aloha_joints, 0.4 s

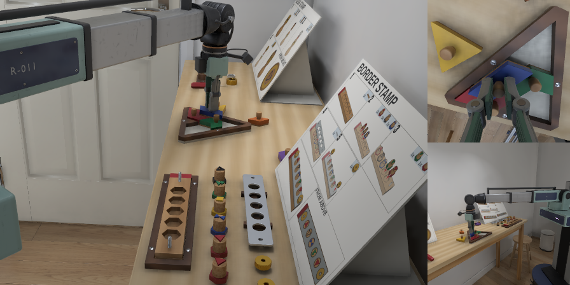R joints -8 89 163 163 0 -89 36, 828 116 55, 0 0 -100, -46 -89 0, 13. Torso joints 644. Base. Camera -107 -670 502, 70 58 -42, 65 -75 5
[-0.148, 1.557, 0.163, 0.163, 0.002, -1.556, 0.623, 0.14, 0.644, 0.000, 0.000, 0.000]

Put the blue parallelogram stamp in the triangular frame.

[-0.148, 1.541, 0.163, 0.163, 0.001, -1.540, 0.623, 0.00, 0.644, 0.000, 0.000, 0.000]
